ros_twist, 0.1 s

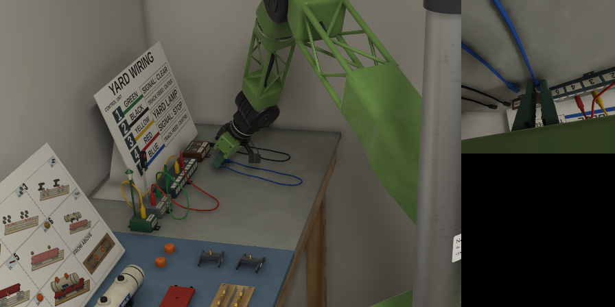R 1104 -83 10, 50 29 -82, -51 86 0, 10. Base. Camera -586 689 945, 81 -39 -44, -46 -88 -7

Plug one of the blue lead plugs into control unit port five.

twist: {linear: {x: 0.003, y: 0.008, z: 0.103}, angular: {x: 0.35, y: 0.12, z: -0.44}}
gripper: {position: 0.000}
cmd_vel: {linear: {x: 0.000, y: 0.000}, angular: {z: 0.00}}
